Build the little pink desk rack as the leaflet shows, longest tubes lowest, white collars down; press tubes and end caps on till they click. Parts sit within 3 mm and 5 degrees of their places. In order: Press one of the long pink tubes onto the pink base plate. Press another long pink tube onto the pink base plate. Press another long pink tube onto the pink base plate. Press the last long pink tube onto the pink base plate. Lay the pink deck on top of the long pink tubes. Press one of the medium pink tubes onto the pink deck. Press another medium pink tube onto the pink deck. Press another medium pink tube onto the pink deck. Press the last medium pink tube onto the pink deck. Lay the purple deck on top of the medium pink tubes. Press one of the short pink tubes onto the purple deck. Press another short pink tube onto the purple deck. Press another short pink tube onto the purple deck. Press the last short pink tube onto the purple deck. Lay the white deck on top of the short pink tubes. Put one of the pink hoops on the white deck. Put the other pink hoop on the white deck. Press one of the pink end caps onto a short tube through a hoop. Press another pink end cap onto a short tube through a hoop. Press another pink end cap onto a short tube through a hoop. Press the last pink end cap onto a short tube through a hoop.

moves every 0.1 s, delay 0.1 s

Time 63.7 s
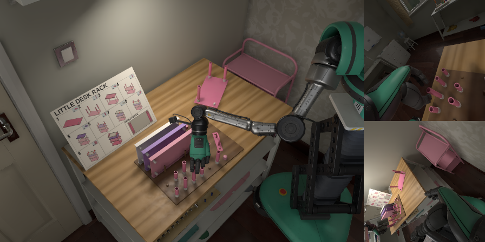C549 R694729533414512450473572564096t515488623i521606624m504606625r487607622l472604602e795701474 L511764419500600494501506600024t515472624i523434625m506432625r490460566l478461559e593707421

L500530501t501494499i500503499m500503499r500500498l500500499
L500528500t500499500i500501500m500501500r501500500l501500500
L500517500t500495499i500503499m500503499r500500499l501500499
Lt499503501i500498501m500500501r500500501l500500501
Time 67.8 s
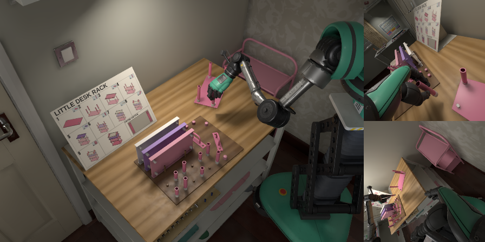C549 R694729533414513450473572564096t515488623i521606624m504606625r487607622l472604602e795701474 L538759523493600505586503551006t515465624i525443626m506444625r490457555l478458551e584715453

L510509535493511499500
L505511519495508499500
L502511506
L501509500
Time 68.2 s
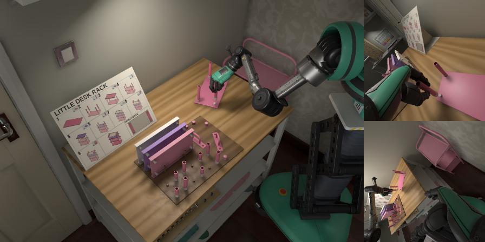C549 R694729533414512450473572564096t515488623i521606624m504606625r487607622l472604602e795701474 L541763535494600497591506540006t515465624i525443626m506444625r490457555l478458551e583715462

L501505499t503490497i497509496m500502499
L500502500
hold
hold
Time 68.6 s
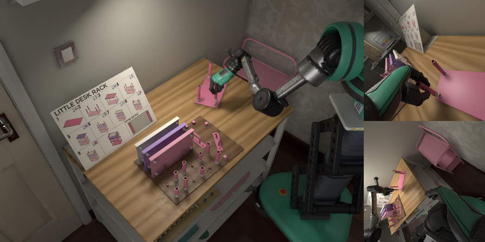C549 R694729533414513450473572564096t515488623i521606624m504606625r487607622l472604602e795701474 L541765535495600498591506540007t515465624i524443626m506444625r490457555l478458551e584715462

hold
L500505499501500502500
L500509499503500504500
L500510499
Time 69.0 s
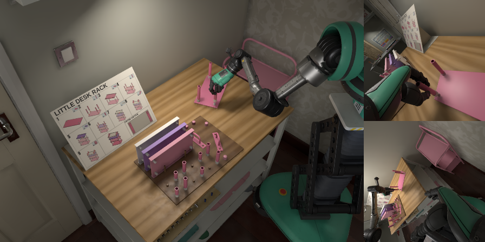C549 R694729533414513450473572564096t515488623i521606624m504606625r487607622l472604602e795701474 L541767535492600499591508540007t515465624i524443626m506444625r490457555l478458551e584716461

L499507500
L500508500
L500509500
L501507499e499499500
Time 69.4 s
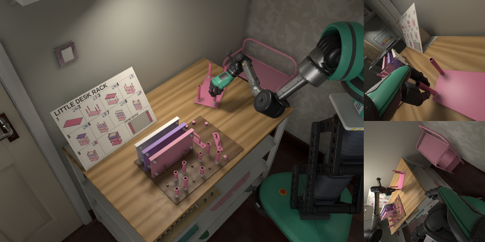C549 R694729533414512450473572564096t515488623i521606624m504606625r487607622l472604602e795701474 L541770535491600500591508540007t515465624i524443626m506444624r490457555l478458551e585717461

L501507499t503489497i497511497
Lt503487496i497511496m500504499
Lt503486496i497512496
L501505499
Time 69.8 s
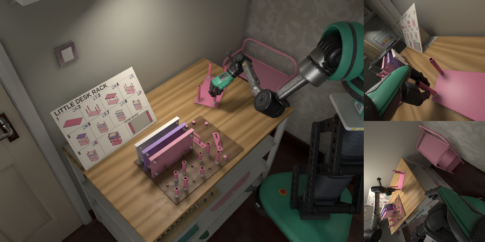C549 R694729533414512450473572564096t515488623i521606624m504606625r487607622l472604602e795701474 L541770535490600501591509540007t515465624i524443626m506444624r490457555l478458551e585716461

L501498499
L501492499
L500492500
L500494500
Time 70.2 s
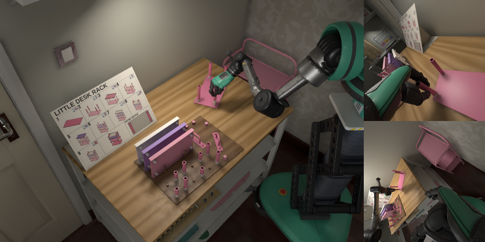C549 R694729533414512450473572564096t515488623i521606624m504606625r487607622l472604602e795701474 L541768535491600500591508540007t515465624i524443626m506444625r490457555l478458551e584716460

hold
hold
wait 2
L500501499
L501502499
